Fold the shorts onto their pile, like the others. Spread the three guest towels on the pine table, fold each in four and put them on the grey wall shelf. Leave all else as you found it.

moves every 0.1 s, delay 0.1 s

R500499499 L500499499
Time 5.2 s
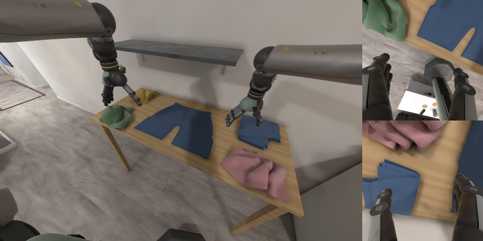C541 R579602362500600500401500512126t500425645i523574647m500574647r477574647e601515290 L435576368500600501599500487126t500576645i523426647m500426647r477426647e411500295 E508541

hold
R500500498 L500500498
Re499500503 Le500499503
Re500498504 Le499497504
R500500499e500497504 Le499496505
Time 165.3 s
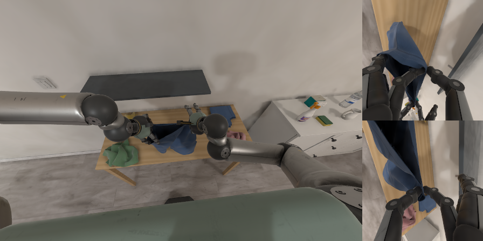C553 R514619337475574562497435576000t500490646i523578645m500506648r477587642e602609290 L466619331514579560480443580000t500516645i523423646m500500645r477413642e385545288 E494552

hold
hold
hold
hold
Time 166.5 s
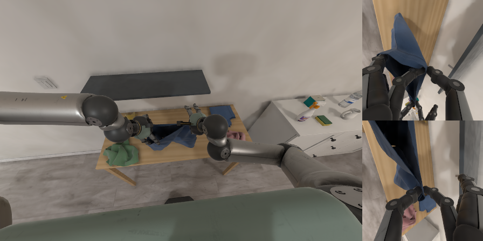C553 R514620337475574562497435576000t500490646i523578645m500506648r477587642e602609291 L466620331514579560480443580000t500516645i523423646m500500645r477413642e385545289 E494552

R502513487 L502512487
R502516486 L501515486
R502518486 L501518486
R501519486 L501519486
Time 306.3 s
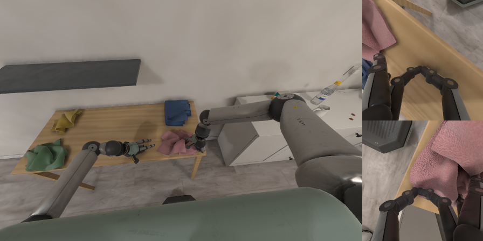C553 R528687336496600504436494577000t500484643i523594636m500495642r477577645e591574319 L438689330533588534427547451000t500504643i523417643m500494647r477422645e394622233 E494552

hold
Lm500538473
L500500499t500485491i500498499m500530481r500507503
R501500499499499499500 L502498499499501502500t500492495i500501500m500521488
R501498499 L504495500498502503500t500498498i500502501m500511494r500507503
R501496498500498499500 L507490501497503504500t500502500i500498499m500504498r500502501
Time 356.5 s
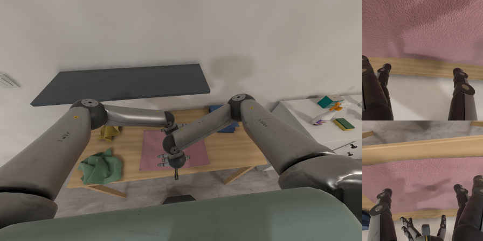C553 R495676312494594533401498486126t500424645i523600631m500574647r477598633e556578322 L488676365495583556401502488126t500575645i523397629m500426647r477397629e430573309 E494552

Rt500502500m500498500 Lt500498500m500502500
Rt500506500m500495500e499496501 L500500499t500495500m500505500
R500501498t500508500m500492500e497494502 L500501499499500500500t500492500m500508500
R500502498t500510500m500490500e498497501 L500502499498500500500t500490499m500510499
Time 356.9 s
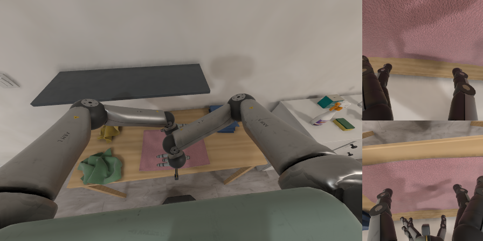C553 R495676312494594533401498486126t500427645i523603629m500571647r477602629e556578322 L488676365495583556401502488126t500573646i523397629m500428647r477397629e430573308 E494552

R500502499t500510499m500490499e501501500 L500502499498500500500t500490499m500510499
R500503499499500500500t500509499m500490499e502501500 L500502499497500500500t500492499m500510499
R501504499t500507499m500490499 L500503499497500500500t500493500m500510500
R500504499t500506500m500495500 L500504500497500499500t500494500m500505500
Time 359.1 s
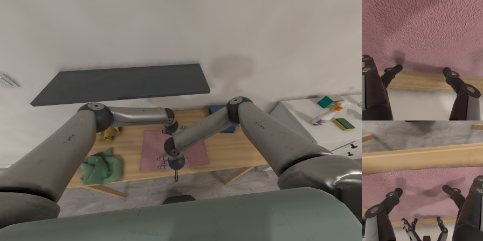C553 R495683311495595531401499487084t500448645i523601631m500549646r477603629e555580321 L488684365496591541401501488084t500552645i523401632m500450647r477400632e433577308 E494552

R500505499 L500505499
R500506499 L500505499
R501506499 L501505499
R500505499 L501505499
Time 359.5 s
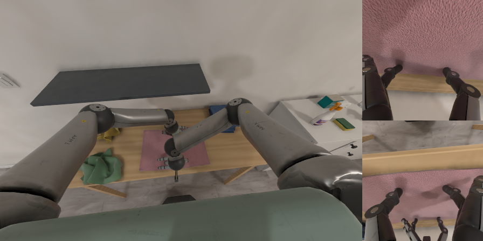C553 R494686311495595531401499487084t500448645i523601631m500549646r477603629e555582321 L487686365496591541401501488084t500552645i523401632m500450647r477400632e434578308 E494552

L500504498
Lt500499500e503500500
Rt500501500m500501500
Lt500499500
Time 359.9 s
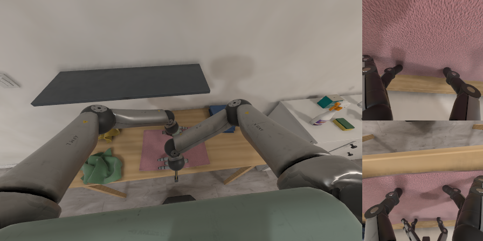C553 R494687311495595531401499486084t500448645i523601631m500549646r477603629e555583321 L488687365496591541401501488084t500552645i523401632m500450646r477400632e434578308 E494552

Rt500502500i500502498m500498500 Lt500497500m500502500r500497497
Rt500505500m500494500 Lt500494500m500506500
Rt500509500m500491500 Lt500491500m500509500
Rt500512500m500494500 Lt500488500m500511500r500497497
Rm500495500 Lt500490500i500498498m500516500r500498498
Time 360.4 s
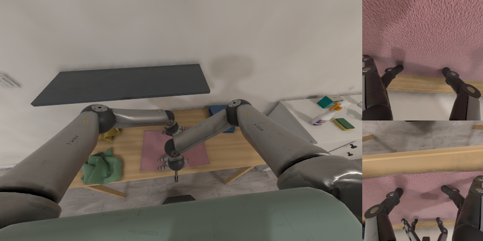C553 R494687311495595531401499486079t500449645i523600631m500546646r477603629e555583321 L488687365496591541401501488081t500550645i523401632m500452646r477401632e434578308 E494552

Rm500495500 Lt500480498i500501501m500531495r500501501
Lt500472495i500504503m500541488r500504503
Rt500501500m500495500 Lt500469493i500506504m500538487r500506504
Rt500504500 Lt500477495i500507505m500520494r500507505
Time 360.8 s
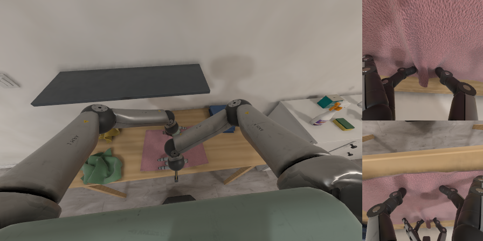C553 R494687311495595531401499486068t500457645i523600631m500542646r477603629e555583321 L487688365496591541401501488026t500530643i523403634m500487640r477404635e435578308 E494552

Rt500510499i500501499m500485498r500498502 Lt500488499i500507505m500503503r500507504
Rt500521497i500498502m500469494r500495504 Lt500495501m500497505r500507504
Rt500530493i500495504m500460487r500494505 Lt500498502m500495505r500507504
Rt500524495i500493506m500473492r500494505 Li500507504m500496504r500507504
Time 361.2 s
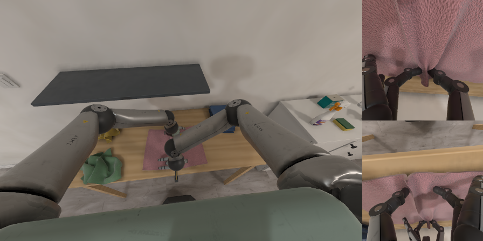C553 R494687311495595531401499486038t500467644i523599633m500522643r477599632e555583321 L488688365497591541401502488010t500519642i523406636m500491641r477413640e434578308 E494552

Rt500514498i500493506m500491499r500494505 Li500507504m500496503
R501500500t500505501i500494505m500503505r500494505 Lt500500501i500505503m500497502r500501500
Rt500502502i500495503m500505505r500493505 Lm500497501r500495497
Rt500500502m500505504 Lt500501501i500501501m500497501r500491495
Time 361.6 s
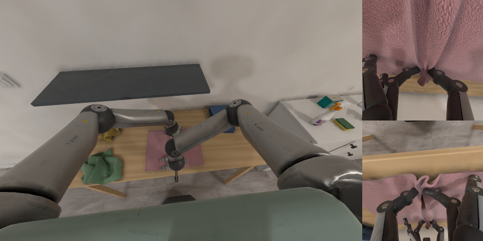C553 R495688311495595531401499487008t500482641i523592638m500508641r477593637e555583321 L488687365497591541401502488014t500519643i523408637m500488645r477418643e434578308 E494552

Rt500500502i500499500m500505503r500499501 Li500499499r500490494
Ri500504498m500505503 Li500497498m500497501r500492495
Rt500499501i500506496r500503498 Lt500502501i500496497r500493495
Rt500499501i500507495m500504502r500505496 Li500496497r500494496
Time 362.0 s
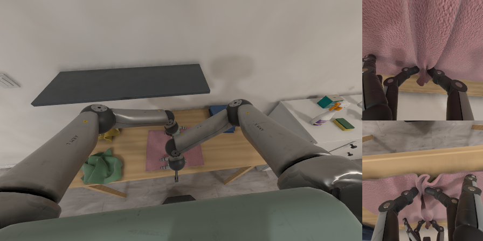C553 R494687311494595531401499487011t500483643i523590639m500512644r477591639e556583321 L488687365496591541401501488015t500519643i523406636m500486645r477407637e434578308 E494552

Ri500506495m500504502r500506495 Li500496497
Ri500505496m500505502r500506495 Lr500497498
Rt500498501i500504496r500503498 Li500497498r500498498
Ri500505496r500502499 Lm500497501r500498498
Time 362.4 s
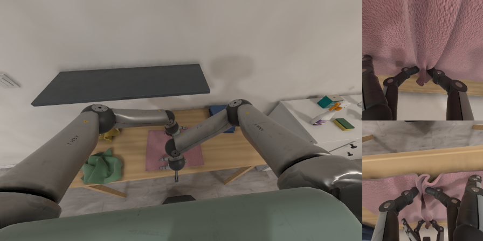C553 R494687311495595531401499487012t500483643i523595636m500513644r477597634e556583321 L488687365496591541401501488015t500519643i523402633m500486645r477401633e435578308 E494552

Ri500505496m500504502r500501499 Li500499499r500498498
Ri500505496r500503498 Li500499499
Rt500502500m500498500 Lt500498500m500504499
Rt500510497i500499500m500485495r500502498 Lt500490497i500500499m500516494r500499499
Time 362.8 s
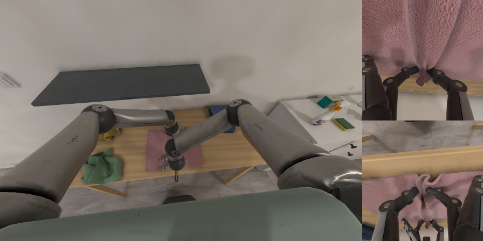C553 R494687311495595531401499487013t500482643i523599632m500513645r477597634e555583321 L488687365496591541401501488016t500519643i523401633m500485645r477402634e435578308 E494552

Rt500519492i500496503m500474486r500499501 Lt500482493i500502502m500528486r500501501
Rt500523489i500494505m500469482r500496503 Lt500478490i500505504m500531482r500504503
Rt500521490i500494505r500495504 Li500505504r500505504
Ri500493505r500495504 Lt500479490i500506504r500505504
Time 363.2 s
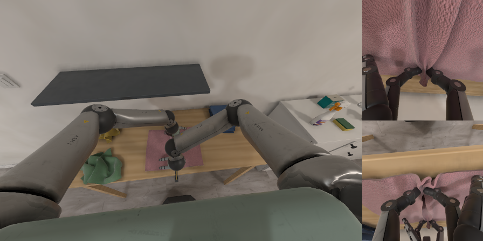C553 R494687311495595531401499487003t500488642i523596635m500508643r477595636e556583321 L488688365496591541401501488005t500515642i523404635m500492643r477405636e435578308 E494552

Rr500495503 Li500506504r500505503
Rm500471483 Li500506504m500528483
Ri500495503r500497502 Li500507504r500503502
Ri500494503r500495503 Lr500505503
Ri500494503 Li500507504
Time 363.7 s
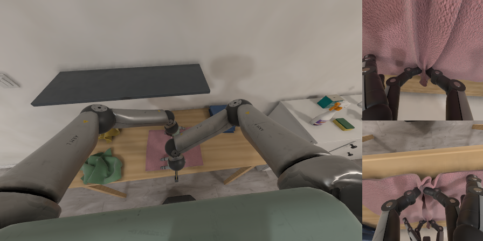C553 R494687311495595531401499487003t500488642i523590639m500509643r477589640e556583321 L488688365496591541401502488005t500515642i523406637m500492643r477411640e434578308 E494552

Rt500520490i500494503r500497502 Li500507504r500503502
Ri500493504r500498501 Lr500502501
Ri500493504 Li500507504
Rr500499500 Lr500501500
Rr500499500 Lr500501500
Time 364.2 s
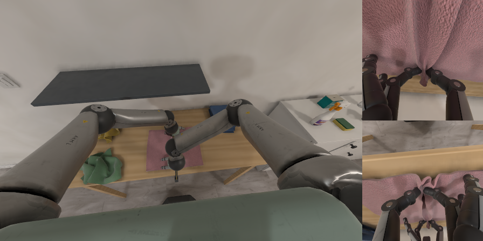C553 R494687311494595531401498487003t500488642i523586641m500509643r477584643e556583321 L488688365497591541401502488005t500514642i523409637m500492643r477416643e434578308 E494552

R501499499r500498501 L499500499i500507504r500502501
R501496499r500497501 L499496499501499501500r500503501
R501492499r500497501 L500491499502499502500i500507504r500504502
R500486498500500499500m500470482r500497501 L500485498503500502500i500506503
R500481498i500498501r500497501 L501480498504500502500i500505503r500503501
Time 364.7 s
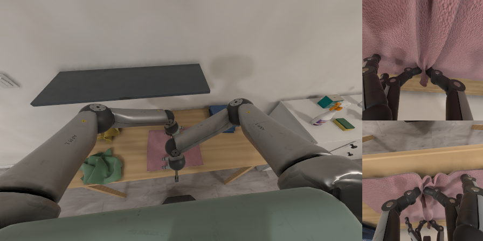C553 R495686311494595530401498487002t500488642i523582643m500508643r477581644e556582321 L488686365496591542401502487005t500514642i523413640m500492643r477419644e434577308 E494552

R500478497500500499500e495486504 L501477499505500501500i500504503
R501477498e493479506 L501477499505500501500i500504502
R502477499i500499500e493473507 L502476499505500501500i500505502
R504477499e494470507 L504477498504499501500
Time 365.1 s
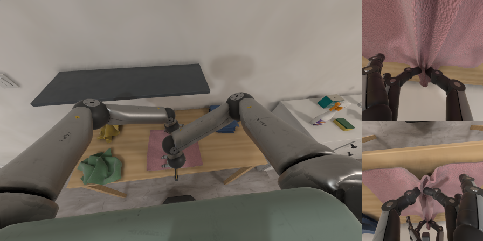C553 R495676310495595530401499487002t500488643i523580645m500508644r477578645e554575323 L488677365494588548401500488005t500514642i523419644m500492643r477423645e431573309 E494552

R505476499i500499500e494467506 L505477498504499501500
R505477499i500499500e494467504 L506477499505500501500
R505477499e495466503 L507477499505500501500
R507478499e501472502 L507478499504500501500
